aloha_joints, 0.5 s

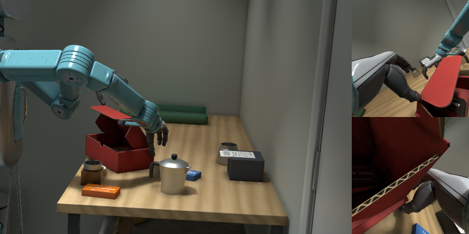R joints 110 35 -137 76 18 26 81, 612 -157 70, 13 31 -94, 52 79 33, 58, tips 13 10 125, 21 83 125, 4 83 126. L joints 55 2 -52 127 0 -98 51, 470 -58 228, 42 -30 -86, -86 18 -48, 69, tips 6 1 123, 21 -82 126, 4 -83 125. Torso joints 288. Base. Camera 297 -1983 548, 20 96 -19, 98 -19 6
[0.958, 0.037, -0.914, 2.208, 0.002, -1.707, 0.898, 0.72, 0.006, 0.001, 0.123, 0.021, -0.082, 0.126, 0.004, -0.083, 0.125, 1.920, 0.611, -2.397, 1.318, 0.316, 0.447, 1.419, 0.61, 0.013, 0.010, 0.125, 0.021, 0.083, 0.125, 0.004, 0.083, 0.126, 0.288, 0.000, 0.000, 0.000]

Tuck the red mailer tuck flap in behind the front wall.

[0.917, 0.078, -0.934, 2.257, -0.035, -1.686, 0.912, 0.54, 0.015, -0.012, 0.125, 0.021, -0.082, 0.126, 0.004, -0.083, 0.125, 1.904, 0.616, -2.378, 1.308, 0.290, 0.457, 1.456, 0.41, 0.034, 0.020, 0.123, 0.021, 0.084, 0.125, 0.004, 0.083, 0.125, 0.288, 0.000, 0.000, 0.000]
